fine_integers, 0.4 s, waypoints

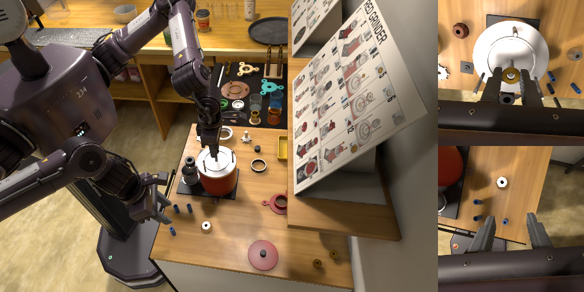R 464 -122 199, 30 19 -93, 54 -84 0, 43. L 494 127 192, -1 0 -100, 25 -97 0, 25. Base. Camera 777 -353 856, -32 57 -76, 91 41 -7
46448,-12157,19941,-28732,-8341,-5290,4306,49447,12656,19158,-31129,-4024,85,2457,0,0,0

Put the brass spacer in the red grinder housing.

46429,-12146,19950,-28736,-8343,-5290,4306,49405,12659,18099,-31130,-4019,74,0,-8,-21,-4
